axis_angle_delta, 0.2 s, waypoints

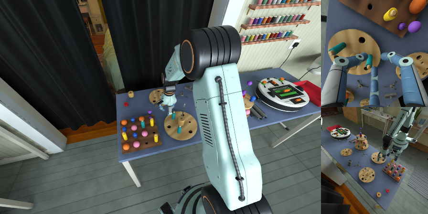R 474 -140 125, 1 0 -100, 94 -33 1, 35, tips 0 -26 147, 22 13 146, -22 13 146. Base. Camera 40 170 745, 58 -34 -74, -51 -86 0

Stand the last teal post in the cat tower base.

position: 1.1 4.9 -0.6; rotation: -0.19 0.17 0.97 1.1; gripper: 3.6; thumb: 0.0 0.0 0.0; index: 0.0 0.0 0.0; middle: 0.0 0.0 0.0
base: 0.0 0.0 0.0
